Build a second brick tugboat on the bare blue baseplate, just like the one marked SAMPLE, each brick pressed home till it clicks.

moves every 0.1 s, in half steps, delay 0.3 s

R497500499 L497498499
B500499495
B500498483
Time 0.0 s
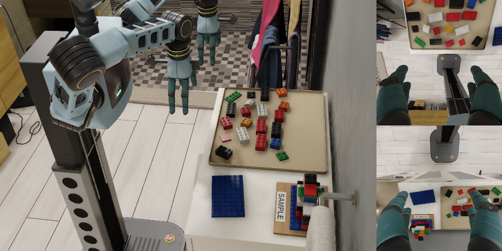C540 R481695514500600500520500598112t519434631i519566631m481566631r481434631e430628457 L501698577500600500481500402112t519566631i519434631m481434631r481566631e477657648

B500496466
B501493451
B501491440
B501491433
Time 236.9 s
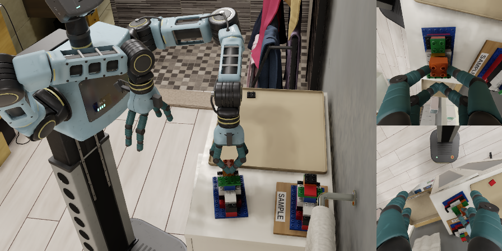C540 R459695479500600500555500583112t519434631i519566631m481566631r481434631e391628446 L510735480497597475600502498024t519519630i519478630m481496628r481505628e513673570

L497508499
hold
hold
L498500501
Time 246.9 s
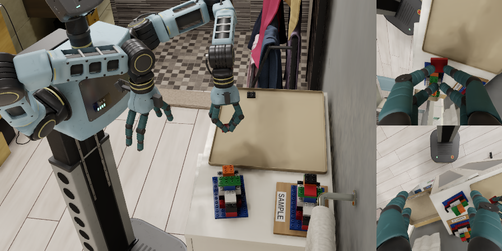C540 R459695479500600500555500583112t519434631i519566631m481566631r481434631e391628446 L511727513503597475599500513013t519514631i519485631m481491628r481508628e510671606

L493506362497512499500t500494498i500510496m500501500r500499500
L494510374497510499500t500495498i500509497m500499500r500501500
L494516394t500496498i500507497m500498500r500502500
L495522417497504499500i500506498m500497501r500503501
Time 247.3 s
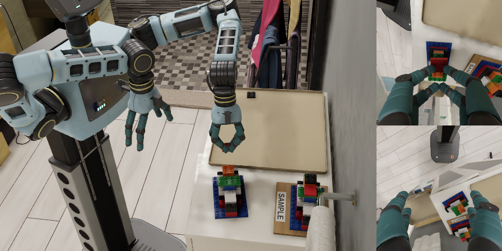C540 R459695479500600500555500583112t519434631i519566631m481566631r481434631e391627446 L510726490501597475600501505013t519514631i519485631m481493628r481507628e514668583

L495526443i500507498m500498501r500502501
L497526468t500493498i500511496m500503499r500497499
L499522487t500491497i500515494m500508497r500492497
Lt500494498i500511496m500503499r500497499
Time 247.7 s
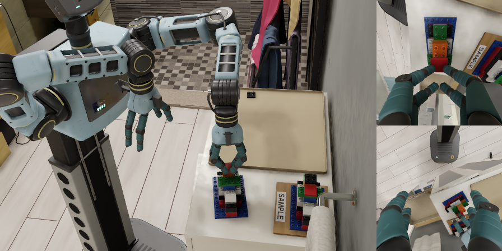C540 R458695479500600500555500583112t519434631i519566631m481566631r481434631e391627446 L509729473500597475600501501013t519514631i519485631m481491629r481509629e511670564

L501506502t500497499i500506498m500497501r500504501
Li500505498m500495501
Lm500496501r500504501
hold
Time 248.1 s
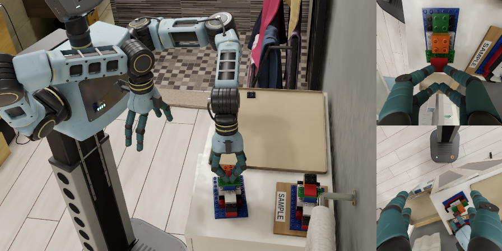C540 R458695479500600500555500583112t519434631i519566631m481566631r481434631e391627446 L509732470500597475600500501013t519514631i519485631m481493628r481507628e510672560

Li500506498m500500501r500500501
Lt500496499i500508498m500502500r500498500
Li500508497
Li500507497
Lt500496499i500506498m500499500r500501500
Lt500497499i500505498m500498500r500502500
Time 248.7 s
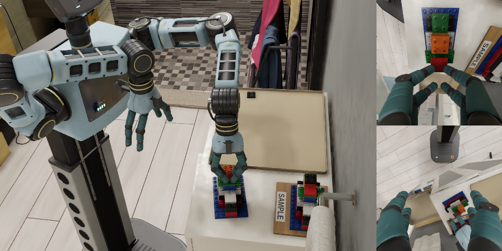C540 R458695479500600500555500583112t519434631i519566631m481566631r481434631e391627446 L509732470500597474600500501013t519514631i519485631m481490629r481510629e510672560

hold
L500500504
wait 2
Lm500501500
Lt500496499i500506498r500499500
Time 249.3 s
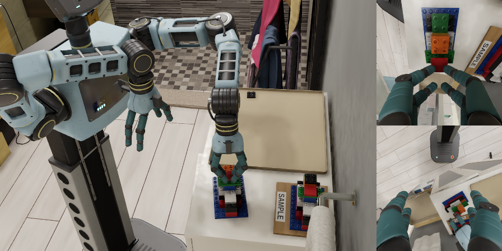C540 R458695479500600500555500583112t519434631i519566631m481566631r481434631e391627446 L509732470500597474600500501013t519515631i519485631m481489629r481511629e510672560

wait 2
L496500502502502499500
L497504503504504498500t500497498i500505498m500499500r500501500
L497508503
L499512503t500497499
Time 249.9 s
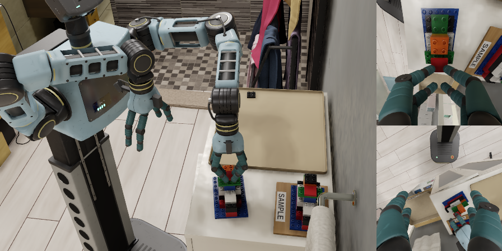C540 R458695479500600500555500583112t519434631i519566631m481566631r481434631e391627446 L509733470500597474600500501013t519515631i519485631m481490629r481510629e511672561

L499512503501500497500t500496499i500506498m500501500r500499500
L497512503t500494498i500509497m500504499r500496499
L498508505
L498506505500500500500m500502499r500498499
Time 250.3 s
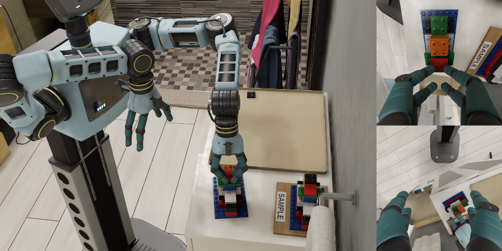C540 R458695479500600500555500583112t519434631i519566631m481566631r481434631e391627446 L509734470500597476600500499014t519515631i519485631m481489629r481511629e510672560

Lt500495499i500508498
Li500507497m500499500r500501500
Lt500496499i500507498m500498501r500502501
Lt500497499i500506498m500497501r500503501
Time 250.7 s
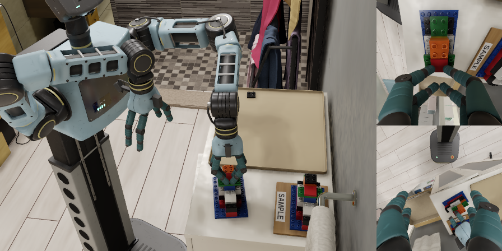C540 R458695479500600500555500583112t519434631i519566631m481566631r481434631e391627446 L509736471501597476600499500013t519514631i519485631m481492628r481508628e510673560

Li500505498m500497501r500503501
hold
hold
L498500501502498499500
L500500500504498500500
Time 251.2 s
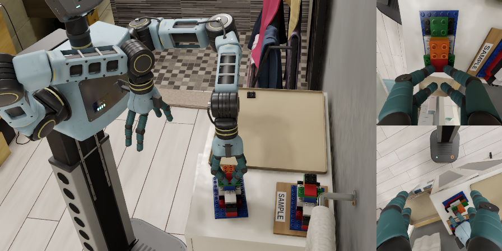C540 R459695479500600500555500583112t519434631i519566631m481566631r481434631e391627446 L509736471501597476600499500013t519514631i519485631m481490629r481510629e510673560

L500502500
L498504501
L496510502
L498514501
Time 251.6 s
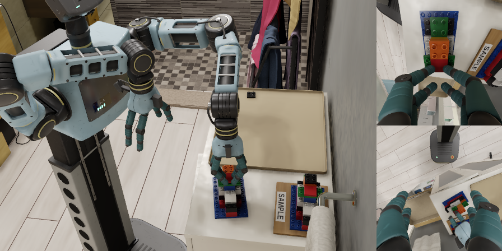C540 R458695479500600500555500583112t519434631i519566631m481566631r481434631e391627446 L509736471501597478600499500013t519514631i519485631m481489629r481511629e510673559

L498520501
L497526499i500506498m500501500r500499500
L497526499t500495498i500508497m500503499r500497499
Lt500493497i500511496m500506498r500494498
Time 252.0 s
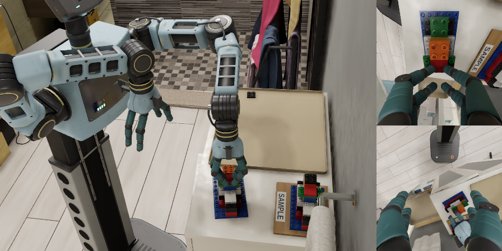C540 R458695479500600500555500583112t519434631i519566631m481566631r481434631e391627446 L509737471501598478600499500013t519515631i519485631m481489629r481511629e510673559

Lt500490496i500515494m500509496r500491496
L500520500t500486495i500520492m500513494r500487494
Lt500482493i500525488m500516491r500484491
Lt500481492i500527487m500516491r500484491
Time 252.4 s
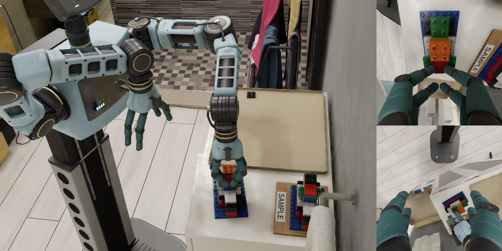C540 R458695480500600500555500583112t519434631i519566631m481566631r481434631e391627446 L509738471501598478600499500014t519515630i519485630m481491629r481509629e510674558

L500514500t500483493i500524488m500514492r500487492
L501504502t500491497i500513495m500503498r500497498
L501500502t500501500i500501500m500491503r500509503
L499498503t500504501i500495501m500487504r500513504
L499494503
L499484503t500505502i500494502
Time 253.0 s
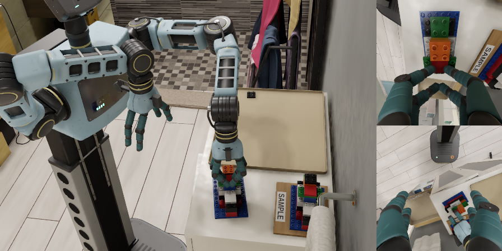C540 R458695479500600500555500583112t519434631i519566631m481566631r481434631e391627446 L509738471501598479600499500014t519515630i519485630m481494627r481506627e510674558

L499474509t500502500
L502464519497502499500i500499500
L505462542498506501500t500501500i500499500m500497500r500503500
L513466571500508500500t500501500
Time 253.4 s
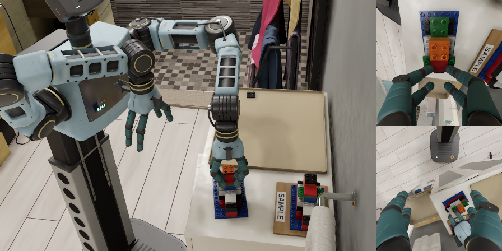C540 R459695479500600500555500583112t519434631i519566631m481566631r481434631e391627446 L509737471501598478600499500023t519520632i519481631m481482631r481518631e510674559

L518476599500512500500i500499500
L524484622500514500500e519490616
L525490635500516500500
L525496641501520502500
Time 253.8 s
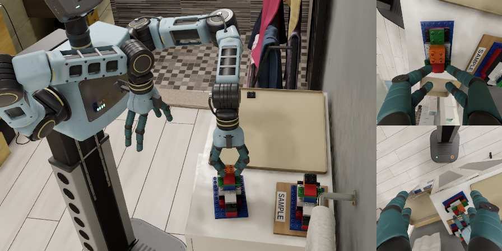C540 R458695479500600500555500583112t519434631i519566631m481566631r481434631e391627446 L511731478500597478600499498025t519521631i519480631m481480631r481520631e512671565

L525498641501522502500
L526500643501526502500
L526500643501528502500
L526500643501532502500
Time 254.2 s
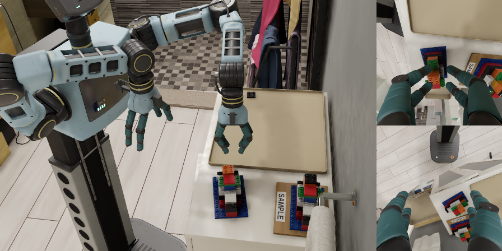C540 R459695479500600500555500583112t519434631i519566631m481566631r481434631e391628446 L515730498498597477599499488025t519521631i519479631m481479631r481521631e514670585

L525500641501534502500
L525500641500536500500
L527502641500538500500
L527502641501540502500
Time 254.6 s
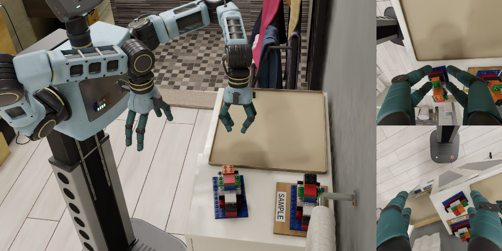C540 R459695479500600500555500583112t519434631i519566631m481566631r481434631e391628446 L519730521494597477596499473025t519521631i519479631m481479631r481521631e511674607

L525504641501540502500
L525506641501538502500
L525510641501536502500
L525514641501534502500
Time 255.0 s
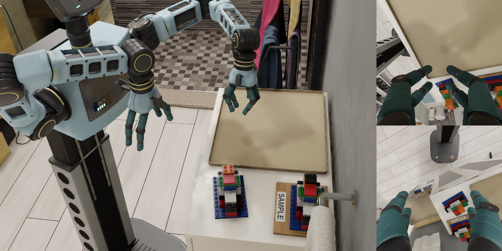C540 R459695480500600500555500583112t519434631i519566631m481566631r481434631e391628446 L523730543489597477589499454025t519521631i519479631m481479631r481521631e501679625

L525520639500530500500
L525526639502528499500
Re503500501 L525534635502524499500e450522535
L523544631503522501500
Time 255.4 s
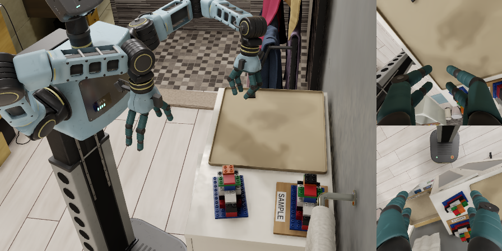C540 R459695480500600500555500583112t519434631i519566631m481566631r481434631e391628446 L528732566484597479578499437025t519521631i519479631m481479631r481521631e491683636

L521556615501518502500
L517564595502516499500
L511568571502512499500
L506564545502510499500
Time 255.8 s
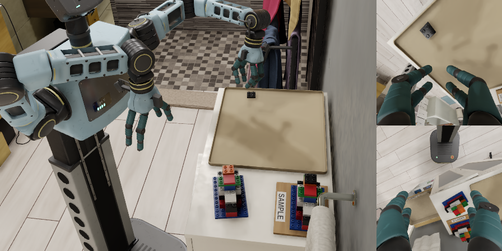C540 R459695480500600500555500583112t519434631i519566631m481566631r481434631e391628446 L532737587481596481569499428025t519521631i519479631m481479631r481521631e481686643

L502554525
L498540512
L498524505
L496512502
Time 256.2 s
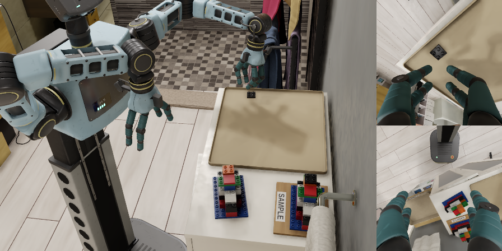C540 R459695480500600500555500583112t519434631i519566631m481566631r481434631e391628446 L534748598480596483564500423025t519521631i519479631m481479631r481521631e478687644

hold
hold
hold
hold
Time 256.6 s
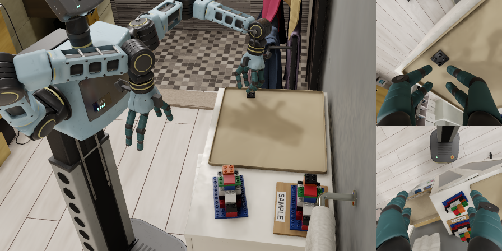C540 R459695479500600500555500583112t519434631i519566631m481566631r481434631e391628446 L534752599480596483563500423025t519521631i519479631m481479631r481521631e478687644

hold
hold
L497498497
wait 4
L497506499
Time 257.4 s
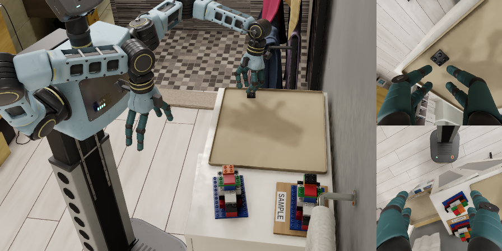C540 R459695479500600500555500583112t519434631i519566631m481566631r481434631e391628446 L534752599480597483563500423025t519521631i519479631m481479631r481521631e478687644

L499516498
L499526498
L499530498t500495500i500506500m500505500r500495500
L497524499
L497516499t500495500i500506500m500505500r500495500
Lt500497499i500505498m500505498r500496498
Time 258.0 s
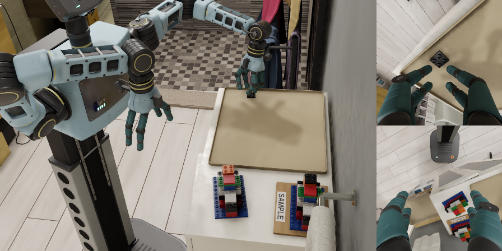C540 R459695479500600500555500583112t519434631i519566631m481566631r481434631e391628446 L534755599480597483563500423025t519521631i519479631m481479631r481521631e479687644

Lt500489496i500517493m500517493r500483493
Lt500485493i500523488m500523489r500477489
Lt500483492i500526486m500521489r500479489
Lt500484493i500525487m500514493r500486493
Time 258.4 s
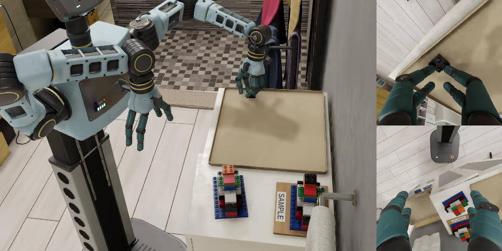C540 R459695479500600500555500583112t519434631i519566631m481566631r481434631e391628446 L534758599480596483563500423014t519516631i519485631m481484631r481516631e480687643

Lt500485493i500524488m500512494r500488494
Lt500486494i500523489m500511495r500489495
Li500522490m500510495r500490495
Lt500487494i500521490m500509495r500491495
Lt500487495i500520491m500509496r500491496
L497496499t500488495m500508496r500492496
L497490499
L497480499t500490496i500517493m500505497r500495497
L497472499t500494498i500511496m500499500r500500501
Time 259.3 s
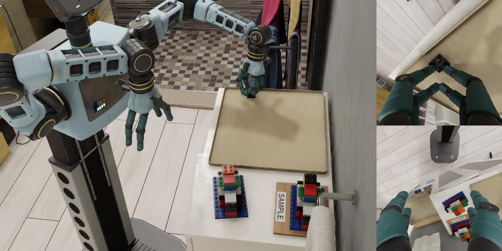C540 R459695479500600500555500583112t519434631i519566631m481566631r481434631e391628446 L534758599480597484563500423014t519515631i519485631m481494627r481506627e480687643

L497456497t500495499i500509497m500498501r500502501
L496436495e491504504
L493414483t500495498e496506502
L488398466t500494498i500509497m500501500r500499500
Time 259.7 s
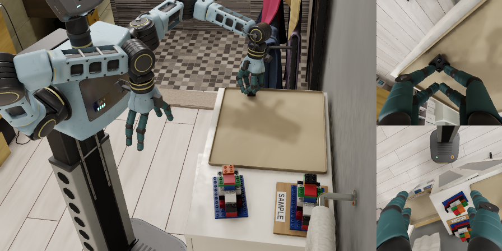C540 R459695479500600500555500583112t519434631i519566631m481566631r481434631e391628446 L534755599480597483563500423014t519515631i519485631m481493628r481507628e479687644

L481396441i500510496m500502499r500498499
L477402414500498500500t500493497i500512495m500503498r500497498
L472416393t500492497i500513495m500504498r500496498
L467430377500496500500t500491497i500514494m500505498r500496498
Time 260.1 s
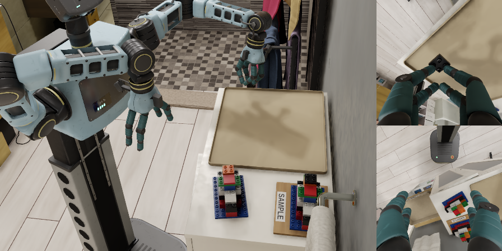C540 R459695480500600500555500583112t519434631i519566631m481566631r481434631e391628446 L534742596480597483563500423014t519515631i519485631m481492628r481508628e478688644

L464446370t500489496i500517493m500507497r500493497
L462460364m500508497
L460472360498496501500m500507497
L460480356498494501500m500506497
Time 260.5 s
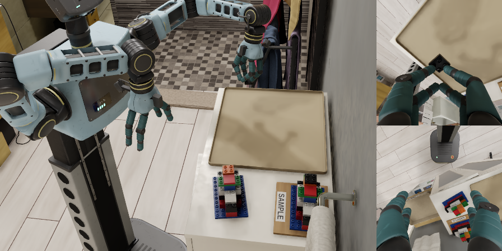C540 R459695479500600500555500583112t519434631i519566631m481566631r481434631e391628446 L530729579481597484565500424014t519515631i519485631m481494628r481507628e484685641

L458486355e569468423
L460490354498494501500t500490496i500516493m500505497r500495497e568466415
L460494356m500505498r500495498e564464405
L460496356498494501500i500515494e559468399
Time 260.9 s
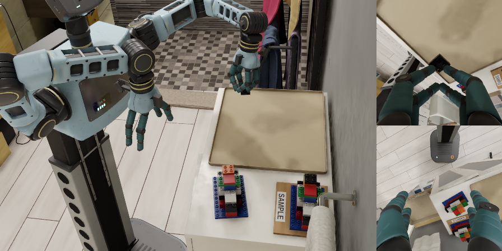C540 R459695480500600500555500583112t519434631i519566631m481566631r481434631e391628446 L524724557481597484566500425014t519515631i519485631m481494628r481506628e495681632

L460500354i500516493e553468390
L460500354497494499500
L460500354
L460500354497496499500
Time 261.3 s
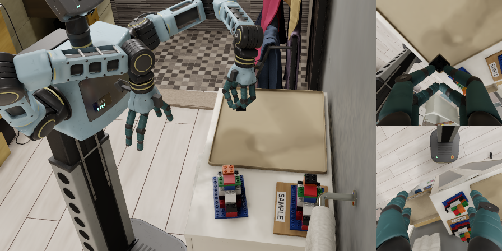C540 R459695479500600500555500583112t519434631i519566631m481566631r481434631e391627446 L520723537481597483568500426014t519515631i519485631m481494628r481507628e505676618

L460500354497496499500
L459502357
L462506364497496499500
L465510376e493496381
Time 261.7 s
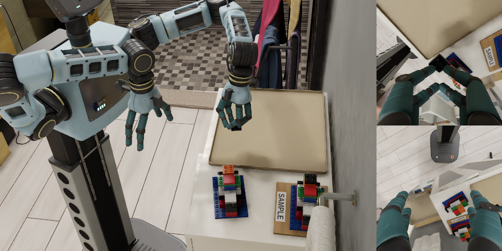C540 R459695479500600500555500583112t519434631i519566631m481566631r481434631e391627446 L514723514482597483569500428014t519515631i519485631m481494628r481507628e512671599

L471516397t500491497i500515494m500504498r500496498e488500401
L476522419496498500500
L485528444
L491526469
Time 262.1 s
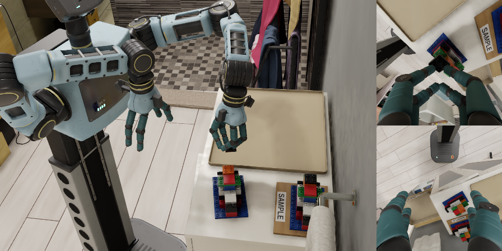C540 R459695479500600500555500583112t519434631i519566631m481566631r481434631e391627446 L508724489482597483571500429014t519515631i519485631m481494628r481507628e514670578

L496522486
Lt500493497i500512495m500502499r500498499
Lt500496498i500508497m500497501r500502501
Lt500497499i500506498m500496501r500503501
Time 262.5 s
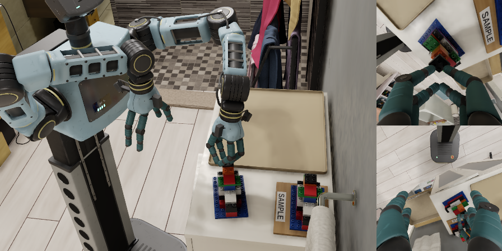C540 R458695479500600500555500583112t519434631i519566631m481566631r481434631e391628446 L506728480482597481571500430014t519515631i519485631m481494628r481507628e512671567

Lt500496499i500507498m500498501r500502501
Lt500495499i500509497m500501500r500499500
Lt500494498i500510496m500502499r500498499
hold
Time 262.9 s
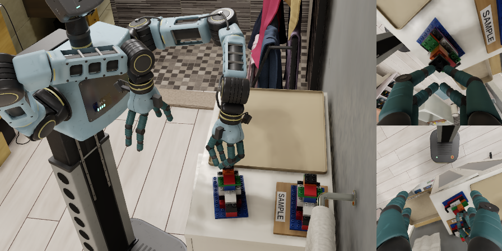C540 R459695479500600500555500583112t519434631i519566631m481566631r481434631e390628446 L506729480482597481571499430014t519515631i519485631m481491629r481509628e512672567

Lt500495498i500508497r500500499
Lm500499500r500501500
hold
Lm500500501
Lt500494498i500509497m500501500r500499500
L499500503
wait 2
L500500504501498502500
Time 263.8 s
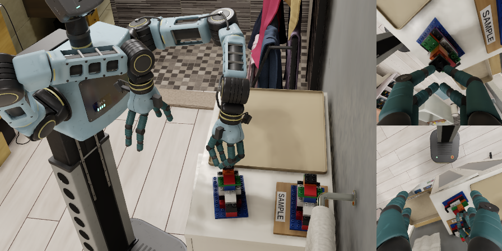C540 R459695479500600500555500583112t519434631i519566631m481566631r481434631e391628446 L506729480482597481571499430014t519515631i519485631m481492628r481508628e512672567

L500502504502498504500
L500506504t500495499i500508497m500499500r500501501
L499510503
L498510501
Lt500496498
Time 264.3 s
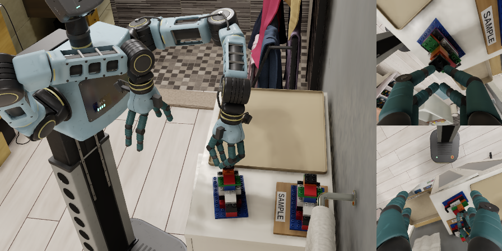C540 R458695479500600500555500583112t519434631i519566631m481566631r481434631e391628446 L506730480482596481572500430014t519515631i519485631m481492628r481508628e512672567

L496504502i500507497m500499500r500501500
Lt500497499i500506498m500498501
Lt500496499m500499501
Lt500495498i500508497m500501499r500499499
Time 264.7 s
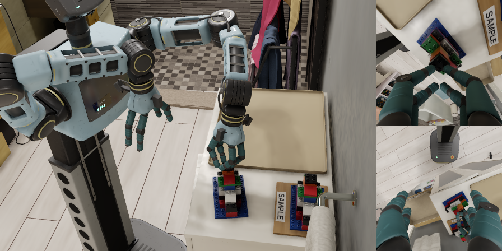C540 R459695479500600500555500583112t519434631i519566631m481566631r481434631e391628446 L506731480481596481572501430014t519515631i519485631m481492628r481509629e512673567

Lm500502499
hold
Li500509497m500502500r500499500
Lt500494498i500510496m500502499r500498499
Lt500493498i500511496m500502499
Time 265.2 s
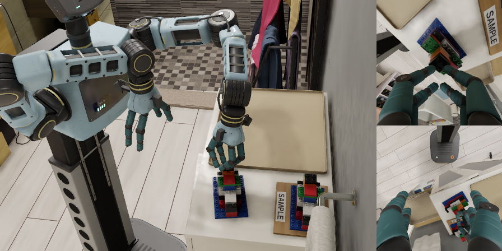C540 R459695479500600500555500583112t519434631i519566631m481566631r481434631e391628446 L506731480481596481572501430014t519515631i519485631m481491628r481509628e513673567

hold
Li500510496
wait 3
L498502501t500494498i500509496m500500501r500500501
hold
L498508501
L498512501t500495498i500509497
L498518501m500499500
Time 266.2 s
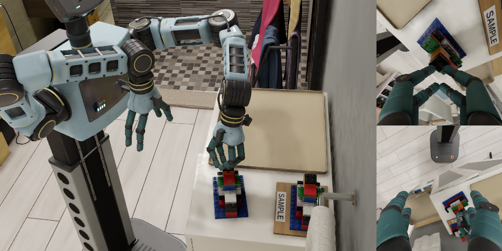C540 R459695479500600500555500583112t519434631i519566631m481566631r481434631e391628446 L506731480481596481572501430014t519515631i519485631m481493628r481508628e513673567

L498522501i500508498r500501500
L496526502t500494498i500509497m500501499r500499499
Lt500492498i500513496m500505498r500496498
Lt500489496i500517493m500508496r500492496
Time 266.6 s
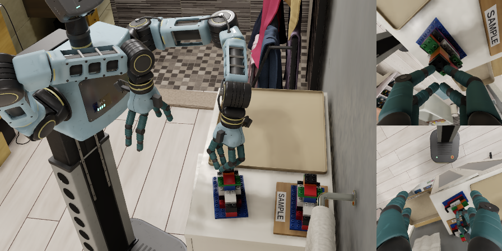C540 R458695479500600500555500583112t519434631i519566631m481566631r481434631e391628446 L506733480481596481572500430014t519515631i519485631m481493629r481508629e513674567

L497520499t500486495i500521491m500512494r500488494
Lt500484494i500523489m500513493r500487493
Lt500483493i500525488m500514492r500486492
L498518501i500524488
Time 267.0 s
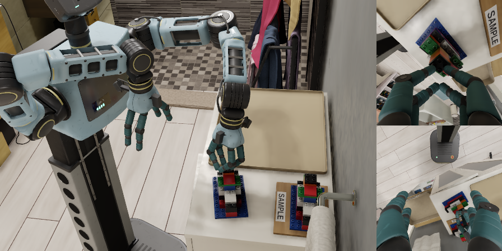C540 R458695480500600500555500583112t519434631i519566631m481566631r481434631e391628446 L506733480482597481572500430014t518516630i519486630m481494628r481507628e513674566

L498510501t500488495i500518492m500507496r500492496
L501500502t500496499i500506498m500496501r500504501
Lt500502501i500497501m500488504r500512504
L499498503t500503501i500496501m500488503r500512504
L499490503t500504501i500496500
L497480503t500504501i500495501
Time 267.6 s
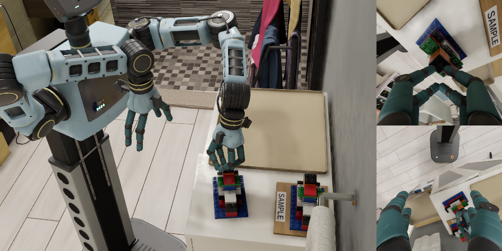C540 R458695479500600500555500583112t519434631i519566631m481566631r481434631e391628446 L506733480482597482572500431014t518515630i519485630m481494628r481507627e512674566

L497462503i500497500r500502500
L495448504t500506500i500494500m500494500r500506500
L493438509t500514500i500486500m500485500r500515500
L490436517
